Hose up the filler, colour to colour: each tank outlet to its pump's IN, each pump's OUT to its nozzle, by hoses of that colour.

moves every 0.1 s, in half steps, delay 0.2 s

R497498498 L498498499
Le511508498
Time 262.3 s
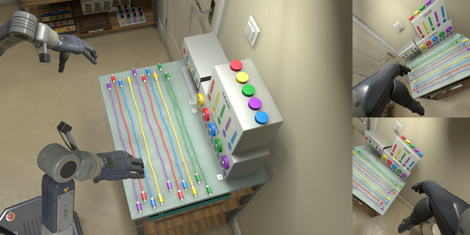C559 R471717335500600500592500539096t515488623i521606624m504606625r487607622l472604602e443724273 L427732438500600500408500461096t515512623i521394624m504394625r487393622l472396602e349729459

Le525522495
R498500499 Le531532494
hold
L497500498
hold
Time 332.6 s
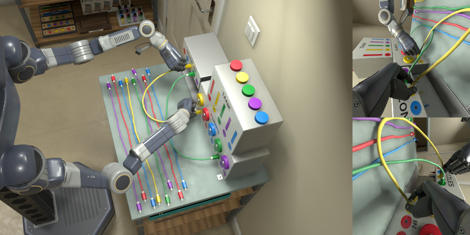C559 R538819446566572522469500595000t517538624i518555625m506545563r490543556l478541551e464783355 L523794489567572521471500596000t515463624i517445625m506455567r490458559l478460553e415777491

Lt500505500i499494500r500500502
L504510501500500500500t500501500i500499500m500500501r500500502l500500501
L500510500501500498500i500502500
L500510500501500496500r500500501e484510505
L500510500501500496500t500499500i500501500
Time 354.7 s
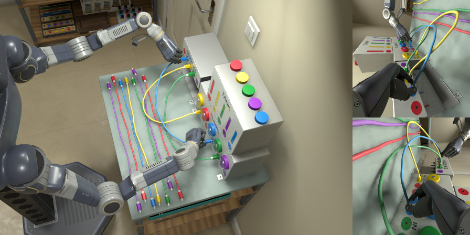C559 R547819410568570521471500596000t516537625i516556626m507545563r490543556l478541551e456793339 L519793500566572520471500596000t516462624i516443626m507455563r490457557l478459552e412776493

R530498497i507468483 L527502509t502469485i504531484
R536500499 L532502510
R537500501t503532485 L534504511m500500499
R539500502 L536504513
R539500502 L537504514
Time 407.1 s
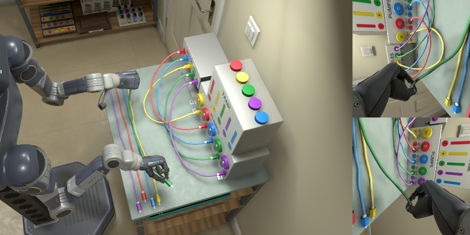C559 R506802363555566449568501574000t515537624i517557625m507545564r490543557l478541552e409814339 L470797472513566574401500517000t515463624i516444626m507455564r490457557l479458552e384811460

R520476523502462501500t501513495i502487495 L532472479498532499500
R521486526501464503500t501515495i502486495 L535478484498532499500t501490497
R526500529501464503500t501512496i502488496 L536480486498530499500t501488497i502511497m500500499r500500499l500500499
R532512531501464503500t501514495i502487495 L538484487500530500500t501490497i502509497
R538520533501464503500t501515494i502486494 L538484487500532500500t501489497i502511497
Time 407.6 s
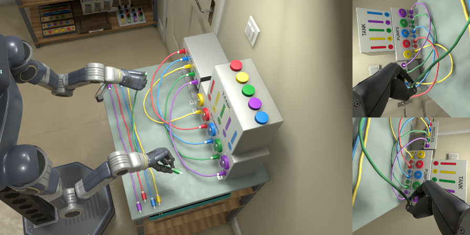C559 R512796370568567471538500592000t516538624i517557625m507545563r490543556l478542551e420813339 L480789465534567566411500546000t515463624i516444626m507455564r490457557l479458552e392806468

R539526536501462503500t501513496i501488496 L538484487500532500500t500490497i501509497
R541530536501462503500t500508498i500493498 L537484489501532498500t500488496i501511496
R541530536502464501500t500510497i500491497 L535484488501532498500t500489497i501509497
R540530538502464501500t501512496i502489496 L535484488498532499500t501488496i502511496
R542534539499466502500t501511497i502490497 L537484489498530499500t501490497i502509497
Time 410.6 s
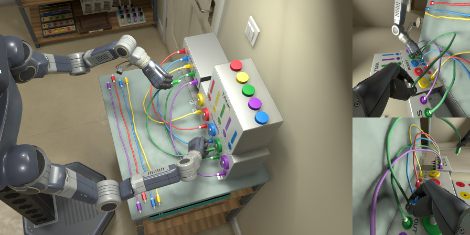C559 R549820400567571521470500596000t516537625i516557626m507545564r490543557l479541552e454796342 L509778455570567526465500594000t515463625i516444626m507455564r490457557l478458552e409789484

hold
Rt501520492i503481492
R508494501t502530486i504472485
R513494500t502532485i502470484
R515494500t500529487i498474486
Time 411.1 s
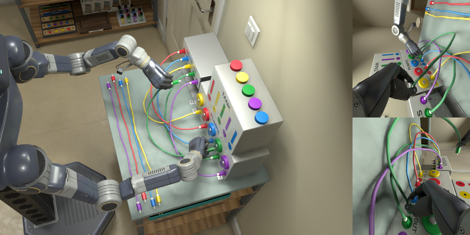C559 R550820400568570521471500596000t519537625i523555626m507545563r490543556l478542551e454796342 L509778455570567526465500594000t515463625i516444626m507455564r490457557l478458552e409789484

R522492503t502531485i503470484
R528492505
R532494504
Rt503531485
R525494500
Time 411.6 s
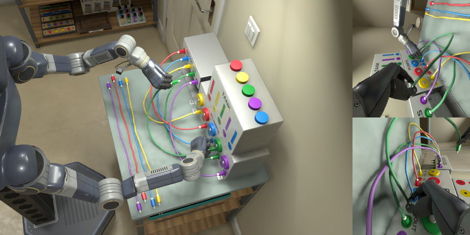C559 R551820400566572521470500595000t516538624i517556626m507545563r490543556l478542551e457793343 L508778455570567526465500594000t515463625i516444626m507455564r490457557l478458552e409789484

hold
hold
R517496499
R509496499i505470484
R500498500t502522490i503478489m500499502r499499502l500499501e493506489
R494498498t500505497i500495497m500500504r500496504l501498505
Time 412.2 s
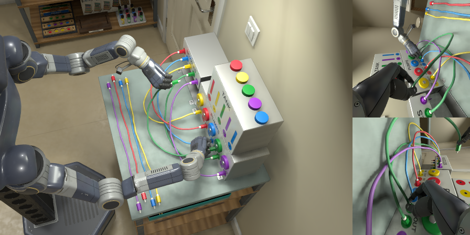C559 R551820400567571521470500595000t516538624i517556626m507545563r490543556l478542551e457793343 L508778455570567526465500594000t515463625i516444626m507455564r490457557l478458552e409789484

R494498498t500493500i499506500m500498508r500498508l501497506
Rt500491500i499508500m499499509r500499507l501498506
R494496500t500491501i499508501
R494494498t500495500i499504500m500500502r500500502
R489486496t500499500m500500501r500500502l500500502
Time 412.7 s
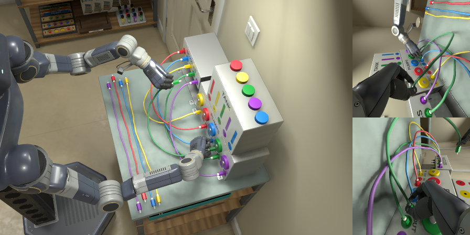C559 R551820400568570521471500596006t515531624i516562625m506543572r490540564l479539558e455795341 L509778455570567526465500594000t515463625i516444626m507455564r490457557l478458552e409789484

R482474492t500501500r500500501l500500501 L499498497
R468464481501502498500 L502492486500502500500e509490505
R455456469503502499500 L507484473
R446456453505504497500 L512474456
R439458443505506497500 L519466441500502500500
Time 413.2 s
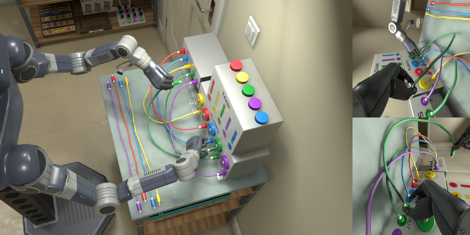C559 R546813397569570521472500596009t515529624i515564625m506543574r490540566l479539560e453797339 L510777453570567525466500594000t515463625i516444626m507455564r490457557l478458552e410788484

R440456439505504497500 L523458428
R449448437505504497500 L525456420500502500500
R463438438504504499500 L527464416
R478430438 L527472414
R486424439500502500500 L530484411497498501500
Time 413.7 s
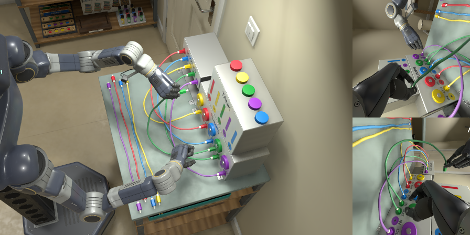C559 R531800382572567521476496597009t515529624i515564625m506543574r490540566l479539560e441805334 L516768435570567524468500595000t515463625i516444626m507455564r490457557l478458552e422780481

R490422440 L532494412497498503500
R496426440498502499500 L532502412498498506500t500490497
R507428437497502497500 L534510419498498506500t500488496i501511496e537468449
R523436436496500492500 L542524442499502504500t501486496i502513496m500500499r500500499l501500499
R536446438497498491500 L549534472497506501500t501485495i502514495
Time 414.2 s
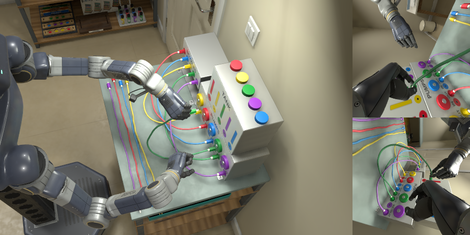C559 R529780365572566519478496597009t515529624i515564625m506543574r490540566l479539560e447800328 L525766411567571524466500594000t515463625i516444626m507455564r490457557l478458552e436771467

R543456444499498491500 L551536499498508499500t502483494i503516494
R542464453499498489500 L546532515499508497500t501481493i503517493
R532474464501498492500 L539520517
R521482475500500494500 L528508511t501484494i502515494m500500499r500499499
R509490486 L513500506t500489497i501510497
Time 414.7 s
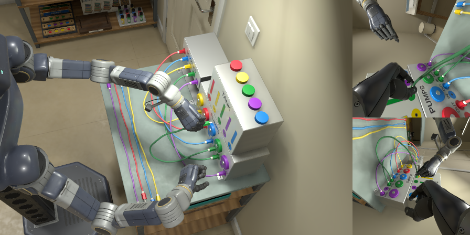C559 R540768349577560519476500597009t515529624i515564625m506543574r490540566l479539560e457789320 L539775406567571521471500596000t516463625i516444626m507455563r490457556l479458551e440767460

R501496498 L501498504500500500500t500491497i501508497
Lm500500501r500500501l500500501
Lr500501501
hold
hold
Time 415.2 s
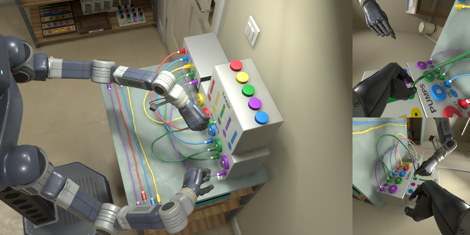C559 R542766347578559519476500597009t515529624i515564625m506543574r490540566l479539560e458787319 L542775407567571520471500596000t515463625i516443626m507455563r490457556l478458551e441766458

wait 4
R495496503
L495498503
hold
R497498501
L499498502
